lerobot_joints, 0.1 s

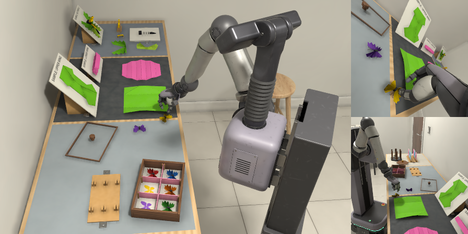R joints 150 12 -18 127 -12 20 5, 461 -281 55, 6 -1 -100, 97 -24 6, 11, tips 13 23 104, 12 56 105, 6 37 62, -8 34 55. Torso joints 672. Base. Camera -53 826 982, 30 -72 -62, -91 -41 3
{"j1.pos": 150.3, "j2.pos": 11.7, "j3.pos": -17.5, "j4.pos": 127.2, "j5.pos": -11.8, "j6.pos": 19.5, "j7.pos": 4.9, "grip.pos": 14, "thumb_x.pos": 12.6, "thumb_y.pos": 22.6, "thumb_z.pos": 104.4, "index_x.pos": 12.4, "index_y.pos": 55.8, "index_z.pos": 105.2, "middle_x.pos": 5.7, "middle_y.pos": 36.7, "middle_z.pos": 62.4, "ring_x.pos": -8.3, "ring_y.pos": 33.9, "ring_z.pos": 55.2, "t1.pos": 672.4, "forward.pos": 0.0, "left.pos": 0.0, "turn_left.pos": 0.0}

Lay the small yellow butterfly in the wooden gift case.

{"j1.pos": 149.3, "j2.pos": 12.2, "j3.pos": -17.6, "j4.pos": 127.1, "j5.pos": -12.0, "j6.pos": 20.7, "j7.pos": 4.7, "grip.pos": 14, "thumb_x.pos": 12.8, "thumb_y.pos": 22.9, "thumb_z.pos": 104.4, "index_x.pos": 12.2, "index_y.pos": 56.0, "index_z.pos": 105.2, "middle_x.pos": 5.6, "middle_y.pos": 36.7, "middle_z.pos": 62.5, "ring_x.pos": -8.3, "ring_y.pos": 33.9, "ring_z.pos": 55.3, "t1.pos": 672.5, "forward.pos": 0.0, "left.pos": -0.1, "turn_left.pos": 0.0}
